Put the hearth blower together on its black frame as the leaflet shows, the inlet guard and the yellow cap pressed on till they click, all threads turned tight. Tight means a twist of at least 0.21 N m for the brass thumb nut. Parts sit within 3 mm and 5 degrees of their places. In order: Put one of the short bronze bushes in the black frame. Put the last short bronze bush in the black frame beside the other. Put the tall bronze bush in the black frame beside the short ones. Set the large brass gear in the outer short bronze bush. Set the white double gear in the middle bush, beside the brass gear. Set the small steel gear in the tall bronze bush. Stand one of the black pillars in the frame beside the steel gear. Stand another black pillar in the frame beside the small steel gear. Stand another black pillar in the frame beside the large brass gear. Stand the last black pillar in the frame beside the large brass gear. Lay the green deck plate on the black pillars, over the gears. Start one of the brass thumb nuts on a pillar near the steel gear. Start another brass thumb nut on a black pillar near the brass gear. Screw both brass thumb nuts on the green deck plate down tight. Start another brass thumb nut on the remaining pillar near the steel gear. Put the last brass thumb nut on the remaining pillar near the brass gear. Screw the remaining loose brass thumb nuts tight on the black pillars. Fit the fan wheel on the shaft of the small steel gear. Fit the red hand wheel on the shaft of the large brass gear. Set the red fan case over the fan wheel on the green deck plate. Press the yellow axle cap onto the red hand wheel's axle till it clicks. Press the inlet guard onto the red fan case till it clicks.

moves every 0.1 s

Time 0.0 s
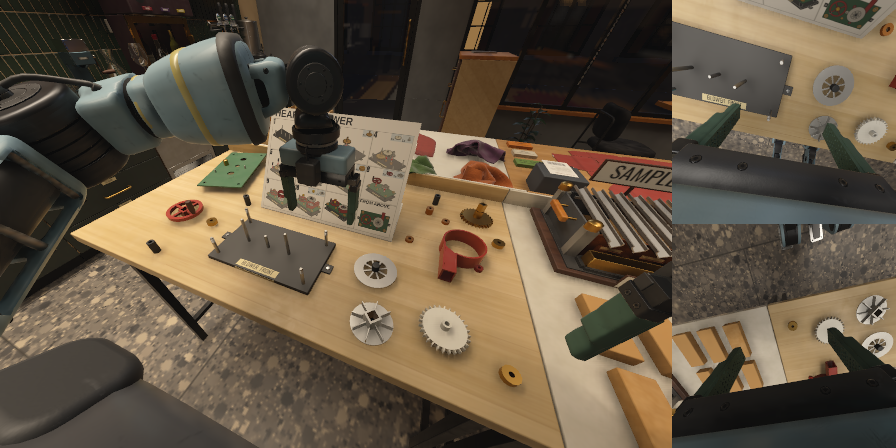C542 R568557264500600499407500536110e627518216 L492569334500600500593500464110e418525315

hold
R500498500e501504503 L500497500e501503501
R500492500e502510509 L500491500e502507503
R500484500e501510513 L500485500e503506503
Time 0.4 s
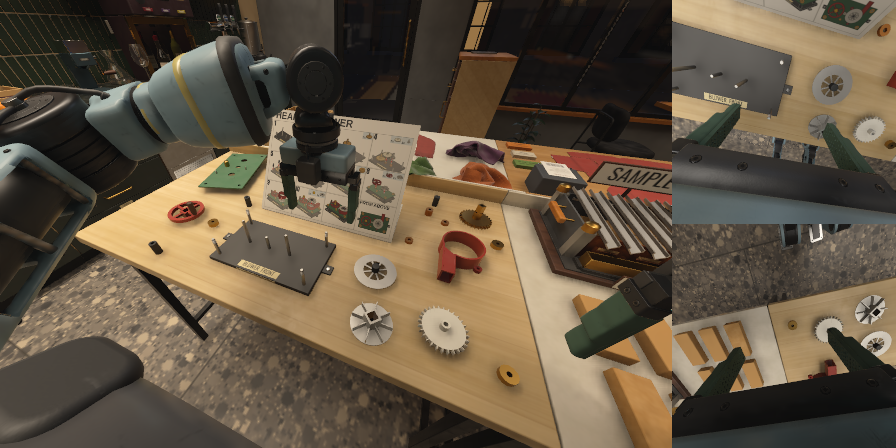C542 R568557264500600499407500536110e627522219 L492569334500600500593500464110e419529316

R500478500e500505512 L500478500e504500502
R500474499e497499512 L499473499e505495501
R500473499501500499500e496496511 L500472499501500500500e506493500
R500476500e496494509 L500476500e505491499
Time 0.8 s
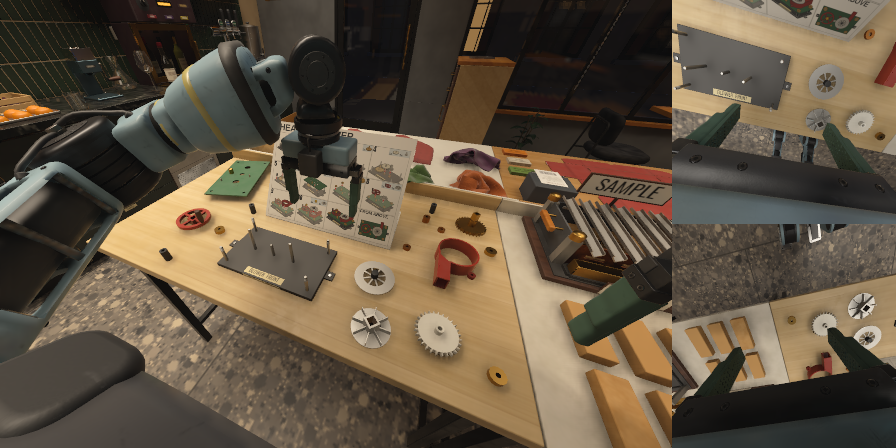C542 R569555266501600501407500536110e627532226 L493566336500600501593500464110e422536319

R500478500500500500500e496492507 L500478500e505490499
R500479500e496490505 L500479500e504488498
R500479500e497487503 L500479500e504488498
R500479500e497483500 L500479500e504488498
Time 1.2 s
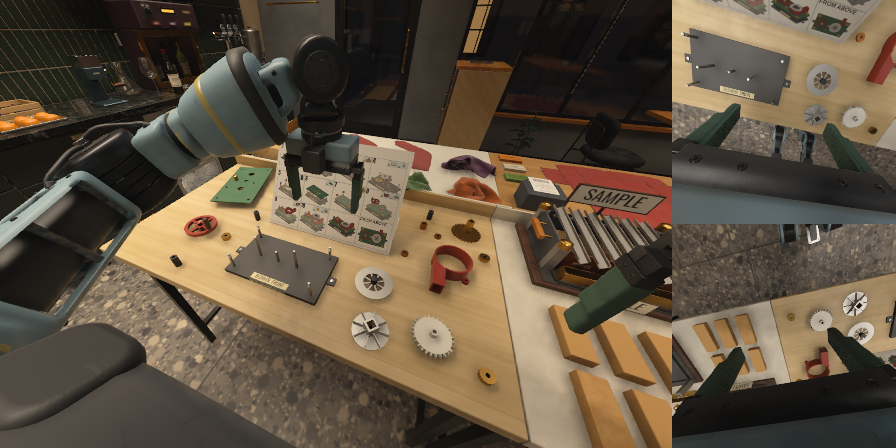C542 R570555269500600500407500536110e627536230 L494566339500600501593500464110e424540320

R500482500e498483498 L500483500e504490498
R500484500e498483498 L500484500e505492497
R500486501e498482496 L500486500499500500500e505493496
R500491501499500500500e499486495 L500492500e504496496
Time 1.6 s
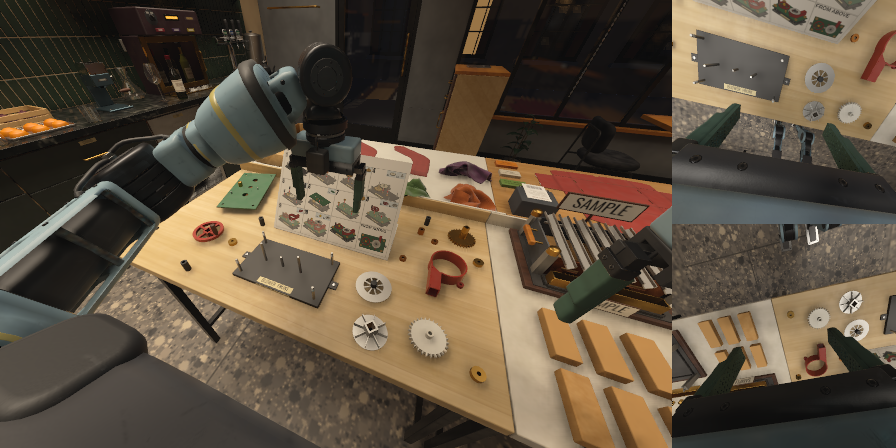C542 R571558273500600500407500536110e627539233 L495569343500600501593500464110e428547323

L500500501e502501498
R500501500 L500503501
L500501500
R500498500 L500497499500500500500
